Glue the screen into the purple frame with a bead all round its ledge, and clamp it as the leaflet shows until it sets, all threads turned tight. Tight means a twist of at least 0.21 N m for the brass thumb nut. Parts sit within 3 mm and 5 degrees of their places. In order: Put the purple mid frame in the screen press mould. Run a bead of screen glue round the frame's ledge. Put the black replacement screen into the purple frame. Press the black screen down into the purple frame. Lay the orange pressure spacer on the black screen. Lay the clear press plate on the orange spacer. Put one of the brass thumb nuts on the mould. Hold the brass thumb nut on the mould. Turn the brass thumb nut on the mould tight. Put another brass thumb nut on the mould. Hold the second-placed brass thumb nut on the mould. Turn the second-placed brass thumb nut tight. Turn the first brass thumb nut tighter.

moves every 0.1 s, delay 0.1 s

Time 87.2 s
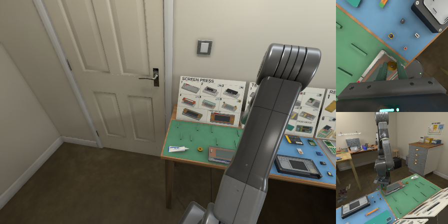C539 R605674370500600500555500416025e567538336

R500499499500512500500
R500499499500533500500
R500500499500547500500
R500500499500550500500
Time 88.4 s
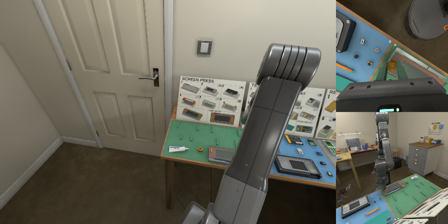C539 R605674370500600500403500475025e567538336

R499500499500551500500
R499500499500552500500
R499500499500552500500
R499500499500551500500
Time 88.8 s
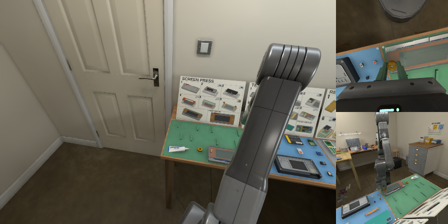C539 R605674370500600500414500551025e567538336

R499500499500551500500
R499500499500552500500
R499500499500552500500
R499500499500551500500
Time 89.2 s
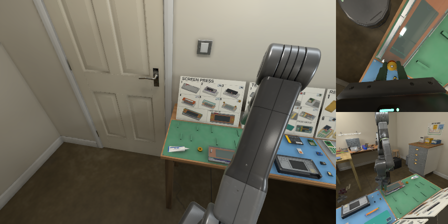C539 R605674370500600500475500597025e567538336

R499500499500551500500
R499500499500551500500
R499500499500551500500
R499500499500552500500
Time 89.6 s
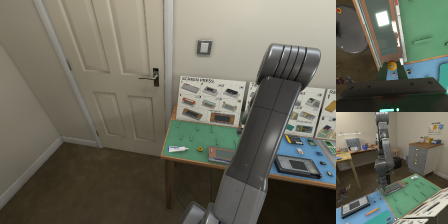C539 R605674370500600500550500587025e567538336

R499500500500552500500
R499500500500551500500
R499500500500551500500
R499500500500552500500
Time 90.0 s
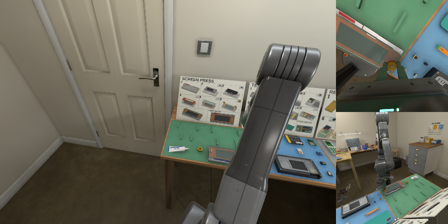C539 R605674370500600500597500526025e567538336

R499500500500540500500
R499500500500519500500
hold
hold
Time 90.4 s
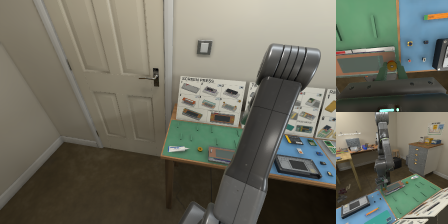C539 R605674370500600500598500480025e567538336

R499500500500500500510
R499500500500500500508
hold
R499500500500499500500
R500499499500495500500
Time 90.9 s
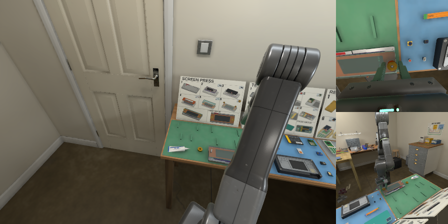C539 R605675370500600500598500479033e567538336

R500499499500478500500
R500499499501459500500
R500499500501450500500
R500499499500449500500
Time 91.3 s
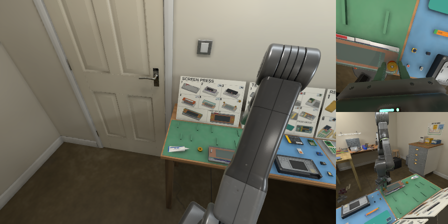C539 R605674370500600500595500531033e567538336

R499500499500449500500
R499500499500448500500
R500499499500448500500
R500499499500449500500
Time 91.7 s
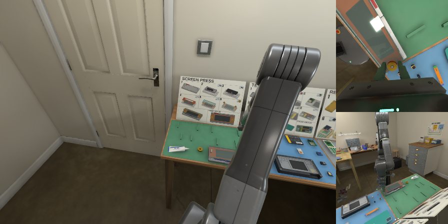C539 R605674370500600500545500589033e567538336

R500499500500449500500
R499499500500449500500
R499500499500449500500
R500500499500449500500
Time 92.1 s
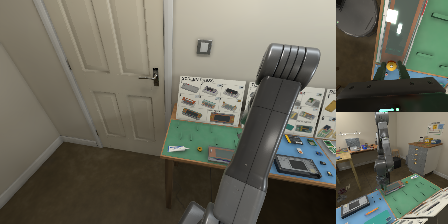C539 R605674370500600500469500595033e567538336

R500499499500448500500
R500499499500448500500
R499499499500449500500
R499500499500449500500
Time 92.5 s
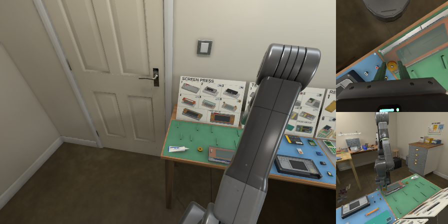C539 R605674370500600500411500545033e567538336

R500500499500449500500
R500499499500449500500
R500499500500449500500
R499499500500448500500
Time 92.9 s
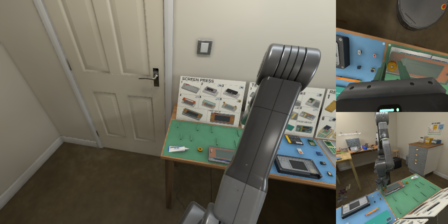C539 R605674370500600500405500469033e567538336

R499500499500448500500
R500499499500449500500
R500499499500449500500
R500499499501449500500
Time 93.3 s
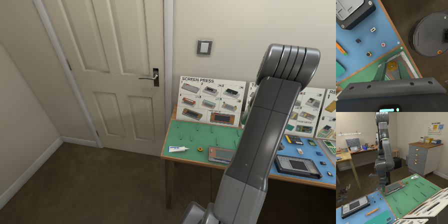C539 R605674370500600499455499411033e567538336

R499500499501449500500
R500500499500449500500
R500499500500448500500
R500499500500452500500
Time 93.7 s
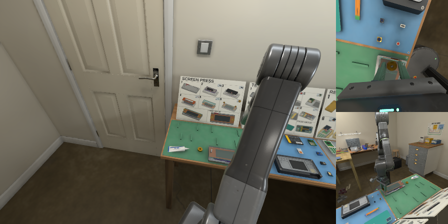C539 R605674370500600500531500405033e567538336

R499499499500471500500
R499500499500490500500
hold
R500499499500500500467
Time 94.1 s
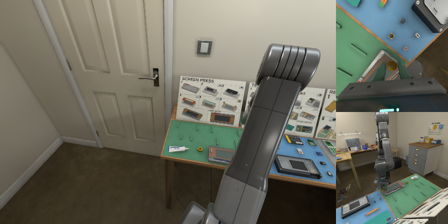C539 R605675370500600500555500416033e567538336

hold
hold
hold
R499500500501504500500
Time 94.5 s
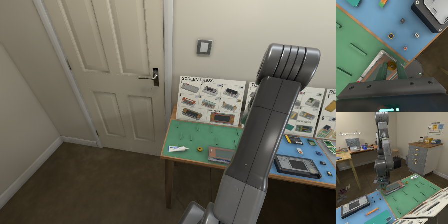C539 R605674370500600499555500416025e567538336

R499500499501522500500
R499500499500541500500
R499500499500550500500
R499500499500551500500
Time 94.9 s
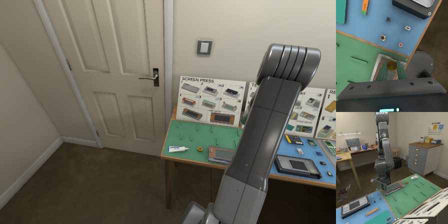C539 R605674370500600500506500400025e567538336

R499500499500551500500
R499500499500552500500
R499500499500552500500
R499500499500551500500
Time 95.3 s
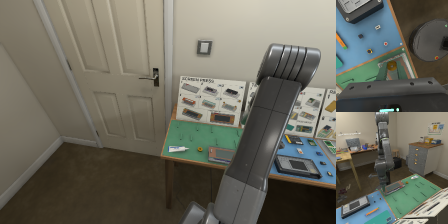C539 R605674370500600500433500425025e567538336

R499500499500551500500
R499500499500551500500
R499500499500551500500
R499500499500552500500
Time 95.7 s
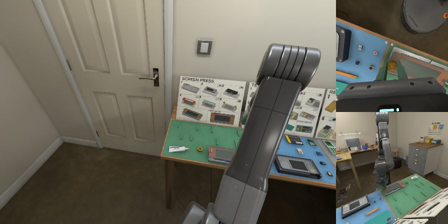C539 R605674370500600500400500494025e567538336

R499500499500552500500
R499500499500551500500
R499500499500551500500
R499500499500552500500
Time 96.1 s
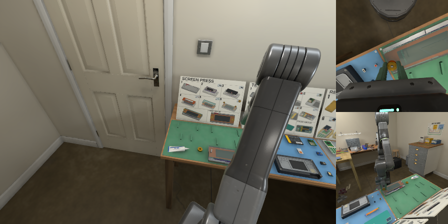C539 R605674370500600500425500566025e567538336

R499500499500552500500
R499500499500551500500
R499500499500551500500
R499500499500551500500
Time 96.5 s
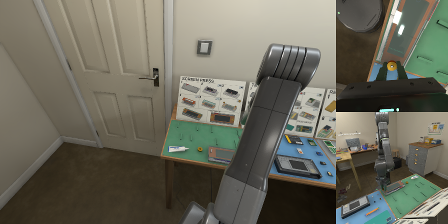C539 R605674370500600500494500600025e567538336

R499500499500551500500
R499500499500552500500
R499500499500552500500
R499500499500551500500
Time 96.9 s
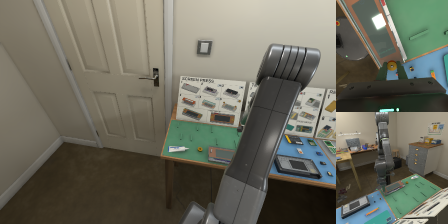C539 R605675370500600500567500575025e567538336

R499500500500551500500
R499500500500552500500
R499500500500552500500
R499500500500548500500
